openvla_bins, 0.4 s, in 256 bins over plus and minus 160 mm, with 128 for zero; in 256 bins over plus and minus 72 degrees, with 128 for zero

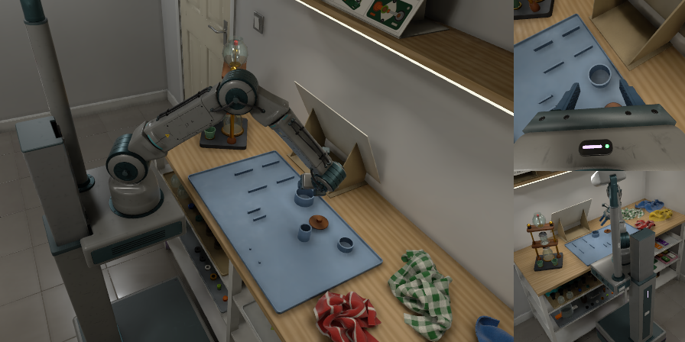R 187 47 1372, -9 15 98, 100 2 9, 75. Base. Camera 1024, 7 -78 -63

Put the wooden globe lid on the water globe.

150 175 120 128 128 128 173 128 128 128
